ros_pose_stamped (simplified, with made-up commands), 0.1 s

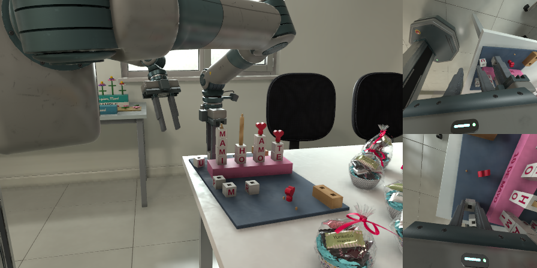R 548 182 823, 0 0 -100, -20 -98 0, 28. L 427 262 920, 0 -50 -86, 100 -1 0, 41. Base. Camera 20 -628 1151, 49 83 -26, 86 -51 0
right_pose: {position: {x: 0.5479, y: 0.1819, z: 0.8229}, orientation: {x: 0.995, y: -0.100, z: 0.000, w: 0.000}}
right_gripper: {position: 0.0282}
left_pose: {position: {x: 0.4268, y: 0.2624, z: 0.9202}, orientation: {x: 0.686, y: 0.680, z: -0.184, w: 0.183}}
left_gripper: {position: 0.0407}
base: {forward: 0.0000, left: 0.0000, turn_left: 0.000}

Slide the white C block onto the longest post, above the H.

right_pose: {position: {x: 0.5486, y: 0.1750, z: 0.8775}, orientation: {x: 0.994, y: -0.112, z: -0.001, w: 0.001}}
right_gripper: {position: 0.0012}
left_pose: {position: {x: 0.4267, y: 0.2623, z: 0.9204}, orientation: {x: 0.686, y: 0.680, z: -0.184, w: 0.183}}
